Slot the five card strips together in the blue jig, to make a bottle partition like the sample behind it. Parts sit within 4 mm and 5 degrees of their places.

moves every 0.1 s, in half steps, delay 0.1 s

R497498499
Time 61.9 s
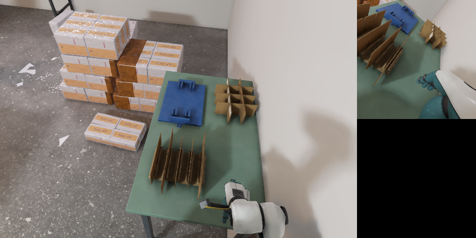C549 R553698324500600500522500598096t515488623i521606624m504606625r487607622l472604602e573709255

hold
Ri501500500r500489501l500498501
Ri502500500m501500500r500458494l502476507
Rm502500500r502437467l506446496
Rm502500500r503449447l507439468
Ri501500500r502476456l505461455
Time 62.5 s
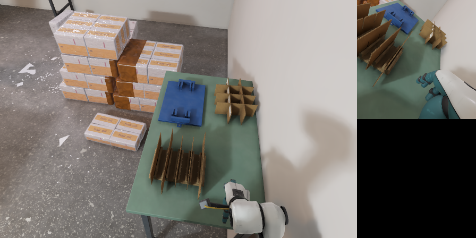C549 R553698324500600500522500598096t515488623i523605624m505606625r488563614l474577609e573709255

Rr501496479l501489465
Rl500501483
Rr500500498
R497492499r500501496l501500497
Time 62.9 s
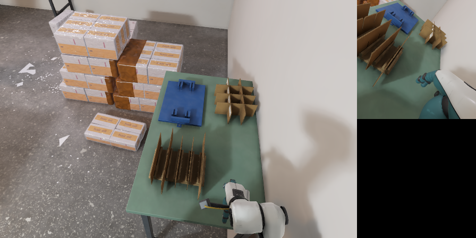C549 R553698324500600500522500598096t515488623i524605624m506606625r490539570l478539564e573709255

R497482499e502484499
R497466499r500500498e500470496
R496450500502500499500r500500499e497454493
R496442500e498446496
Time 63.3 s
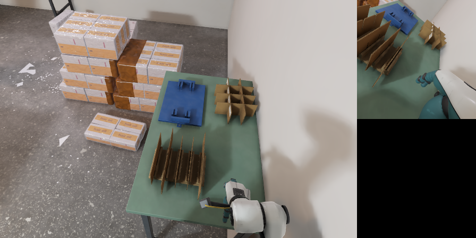C549 R553695324500600500522500598096t515488623i524605624m506606625r490540567l479539560e573707255

R497438499e501442502
R497442499e502444499
R497448499e502448495
R497452499e499450492
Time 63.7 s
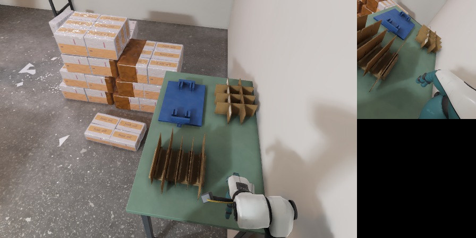C549 R553684324500600501522499598096t515488623i524605624m506606625r490540566l479539560e572697256

R498452501e501450493
R498452501e499450494
R497454499e501452493
R497454499e501452493
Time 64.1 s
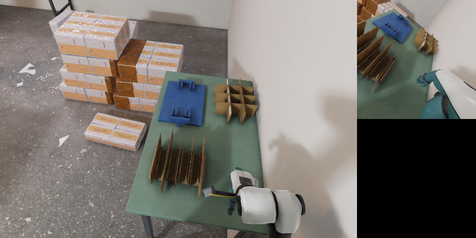C549 R553676324500600501522499598096t515488623i524605624m506606625r490540566l479539560e571688255

R497454499e501452493
R496454502e499452494
R496454502e499452494
R497456499e501452493
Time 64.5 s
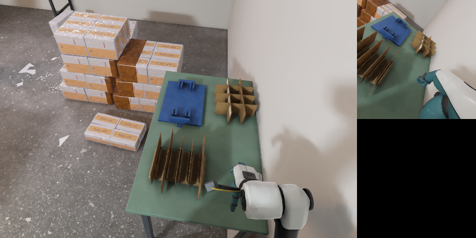C549 R553667324500600501522499598096t515488623i524605624m506606625r490540566l479539560e571679254

R497464499e501456487
R497476499e502468486
Re502484490
hold
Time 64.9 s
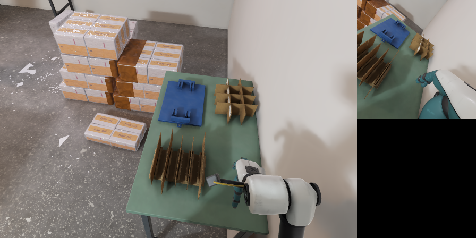C549 R553660324500600501522499598096t515488623i524605624m506606625r490540566l479539560e570671253

hold
hold
hold
hold
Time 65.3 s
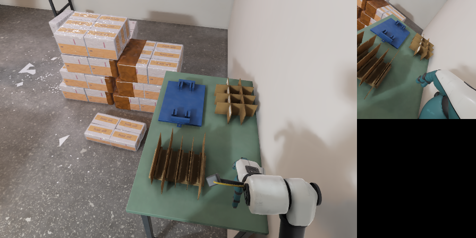C549 R553660324500600501522499598096t515488623i524605624m506606625r490540566l479539560e570671252

B499503498
B498509495
B497518492
B496525488
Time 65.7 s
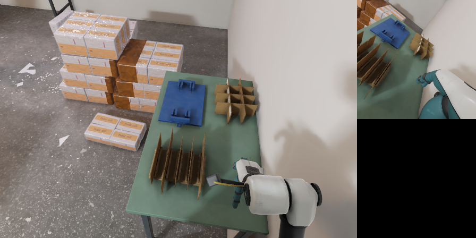C549 R553660323500600501522499597096t515488623i524605624m506606625r490540566l479539560e568671252

B495533484
B494539481
B493545478
B492550475
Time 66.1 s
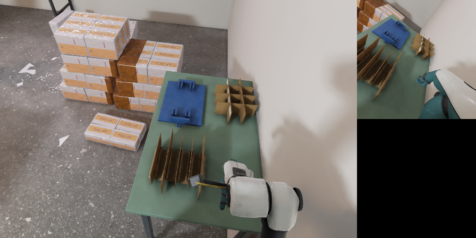C549 R542660322500600501526499596096t515488623i524605624m506606625r490540566l479539560e555671250

B492554473
B491558471
B491561470
B491563469
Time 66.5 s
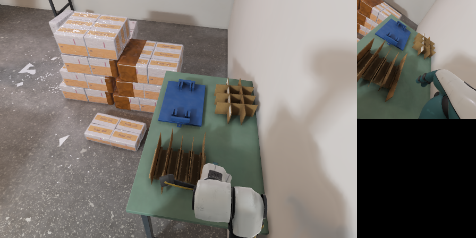C549 R529660320500600501533499594096t515488623i524605624m506606625r490540566l479539560e534671247

B491563469
B491563469
R501498502498500501500 B491561470
B491560470
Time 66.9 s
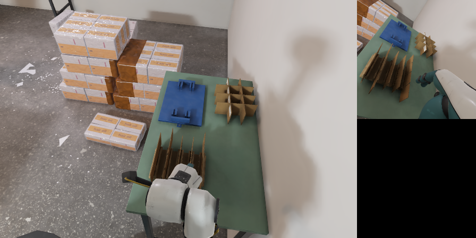C549 R507660319500600501542499591096t515488623i524605624m506606625r490540566l479539560e509671246

B491557472
B492552474
B492547476
B493541479
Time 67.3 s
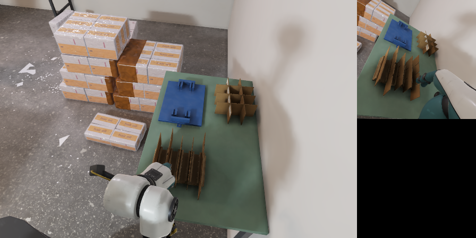C549 R492660320500600500548500588096t515488623i524605624m506606625r490540566l479539560e487671247

B494535483
B496528486
B497521490
B498513493
